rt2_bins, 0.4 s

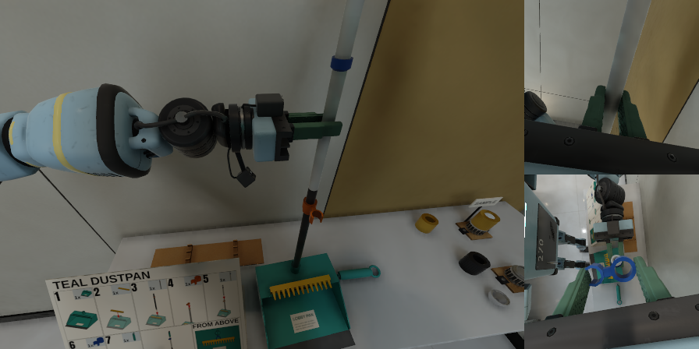R 399 -118 800, -4 46 -89, 97 22 7, 57. L 406 -102 584, 12 -99 -1, 99 12 0, 18. Base. Head 0 41. Camera 111 1 740, 75 0 -66, 0 -100 0

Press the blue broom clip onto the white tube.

0 123 140 106 102 132 121 147 128 128 128 128 128 128 227 128 128 128 128 128
